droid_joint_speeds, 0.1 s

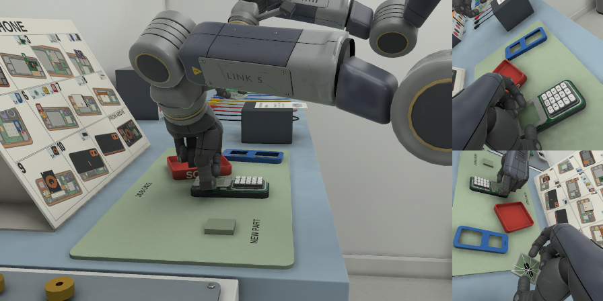R joints 59 51 -58 72 77 -88 -61, 499 -301 105, -8 4 -100, 46 89 0, 19, tips 16 23 107, 17 69 108, 6 45 63, -10 43 56, -22 42 51. L joints -20 33 6 63 33 -86 -68, 483 -33 17, -9 -1 -100, -9 100 0, 16, tips 17 -24 106, 17 -68 106, 6 -43 74, -10 -40 65, -21 -39 59. Torso joints 678. Base. Camera 334 584 243, 20 -94 -26, -98 -20 -2

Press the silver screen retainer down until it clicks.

[-0.02, 0.01, 0.00, -0.04, 0.01, 0.01, -0.01, 0.96, 0.000, 0.000, 0.000, 0.000, 0.000, 0.000, 0.000, 0.000, 0.000, 0.000, 0.000, 0.000, 0.000, 0.000, 0.000, 0.00, 0.01, 0.00, -0.14, 0.01, 0.11, -0.07, 0.81, 0.000, 0.000, 0.000, 0.000, 0.000, 0.000, 0.000, 0.000, 0.000, 0.000, 0.000, 0.000, 0.000, 0.000, 0.000, -0.001, 0.000, 0.000, 0.00]
